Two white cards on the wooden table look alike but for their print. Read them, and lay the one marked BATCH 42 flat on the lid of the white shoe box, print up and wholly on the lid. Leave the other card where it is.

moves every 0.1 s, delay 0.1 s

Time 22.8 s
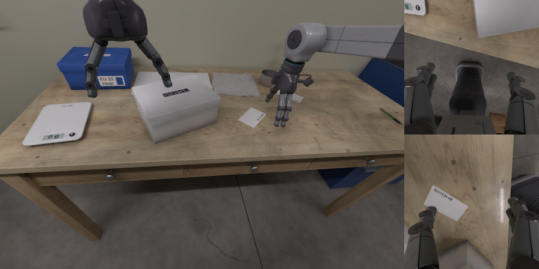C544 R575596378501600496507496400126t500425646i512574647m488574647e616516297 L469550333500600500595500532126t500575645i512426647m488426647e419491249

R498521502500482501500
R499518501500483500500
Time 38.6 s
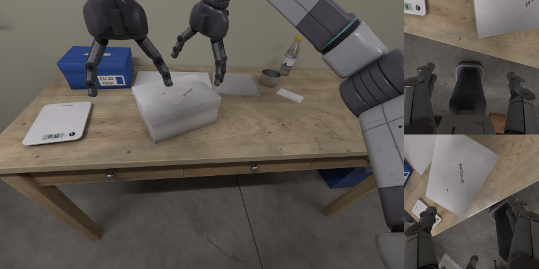C544 R503553368480597511586522454126t500425645i512574646m488574646e589536319 L470549333500600500595500532126t500575645i512426647m488426647e420491249

hold
hold
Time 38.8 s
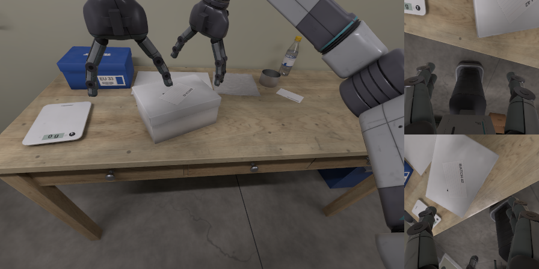C544 R503553368480597511586522454126t500424645i512574646m488574646e589536319 L470549333500600500595500532126t500575645i512426647m488426647e420491249

hold
hold
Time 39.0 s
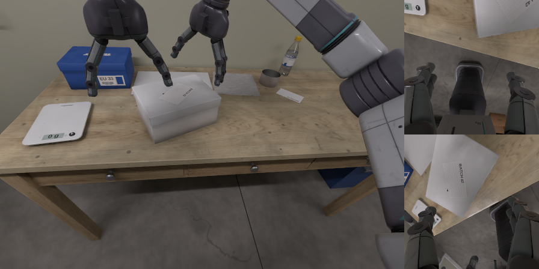C544 R503553368480597511586522454126t500424645i512574646m488574646e589536319 L470549333500600500595500532126t500575645i512426647m488426647e420491249

hold
hold
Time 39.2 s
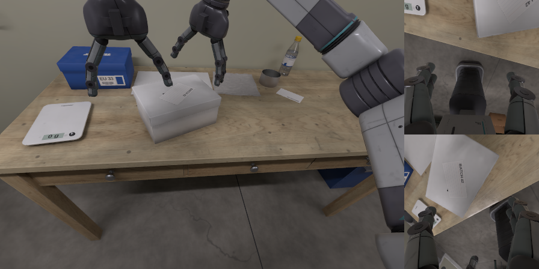C544 R503553368480597511586522454126t500424645i512574646m488574646e589536319 L470549333500600500595500532126t500575645i512426647m488426647e420491249

done
